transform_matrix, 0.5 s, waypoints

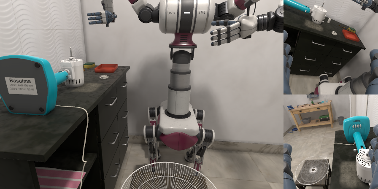R 212 -480 1220, 99 10 -7, 10 -99 -9, 126, tips 0 -75 145, 23 74 147, 0 74 147, -23 74 147. L 492 86 1153, -25 -95 -17, -91 17 38, 126, tips 0 76 145, 23 -74 147, 0 -74 147, -23 -74 147. Camera 1324 -116 1156, -94 -11 -33, -12 99 0
right matrix: 0.079 0.098 0.992 0.212 -0.082 -0.991 0.104 -0.480 0.994 -0.089 -0.070 1.220; gripper: 0.126; thumb: 0.000 -0.075 0.145; index: 0.023 0.074 0.147; middle: 0.000 0.074 0.147; ring: -0.023 0.074 0.147
left matrix: 0.338 -0.907 -0.251 0.492 -0.246 0.172 -0.954 0.086 0.908 0.384 -0.165 1.153; gripper: 0.126; thumb: 0.000 0.076 0.145; index: 0.023 -0.074 0.147; middle: 0.000 -0.074 0.147; ring: -0.023 -0.074 0.147

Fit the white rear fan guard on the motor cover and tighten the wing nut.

right matrix: 0.079 0.098 0.992 0.213 -0.082 -0.991 0.104 -0.480 0.994 -0.089 -0.070 1.201
left matrix: 0.344 -0.904 -0.252 0.492 -0.245 0.173 -0.954 0.086 0.906 0.390 -0.163 1.133
